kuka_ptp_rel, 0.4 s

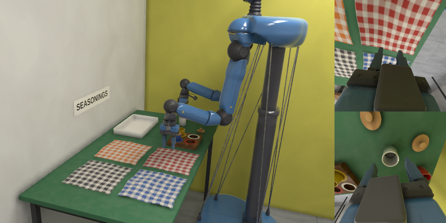R joints 3 4 101 0 -105 -3, 460 -236 893, 0 0 -100, 0 -100 0, 79. L joints 34 2 109 0 -111 -124, 376 417 922, 1 0 -100, -100 0 -1, 40. Torso joints 764. Base. Camera -34 1864 1614, 27 -91 -31, -95 -29 4

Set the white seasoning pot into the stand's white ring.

R: PTP_REL {A1 0.06, A2 -0.39, A3 -2.43, A4 0.00, A5 2.80, A6 -0.56}
R: GRIP(76.0)
